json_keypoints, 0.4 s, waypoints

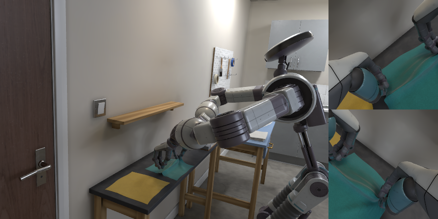R 620 136 850, 2 0 -100, 100 9 2, 0, tips 21 49 152, 29 67 154, 6 65 153. L 639 325 849, 2 0 -100, -98 18 -2, 0, tips 21 -57 150, 31 -67 154, 6 -63 152. Base. Camera 51 1520 1437, 44 -88 -19, -89 -46 6
{"right": {"points": [617.5, 136.1, 969.5, 610.2, 135.2, 849.3, 630.1, 137.1, 849.7], "thumb": [20.8, 49.0, 151.8], "index": [29.4, 66.7, 154.3], "middle": [6.0, 64.6, 153.1]}, "left": {"points": [636.3, 325.3, 969.0, 628.9, 326.6, 848.9, 648.5, 323.0, 849.3], "thumb": [21.0, -56.9, 150.1], "index": [31.2, -66.9, 153.8], "middle": [5.6, -63.4, 151.7]}, "base": [0.0, 0.0, 0.000]}

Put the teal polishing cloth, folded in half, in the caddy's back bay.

{"right": {"points": [619.0, 136.8, 971.3, 611.2, 135.7, 851.1, 631.1, 137.7, 851.5], "thumb": [25.0, 74.2, 141.7], "index": [29.0, 47.9, 146.4], "middle": [6.4, 57.2, 150.1]}, "left": {"points": [637.4, 325.2, 971.1, 628.8, 326.6, 851.0, 648.6, 323.0, 851.2], "thumb": [23.0, -65.7, 145.7], "index": [29.8, -58.0, 150.3], "middle": [5.7, -62.1, 151.5]}, "base": [0.0, -0.2, 0.000]}
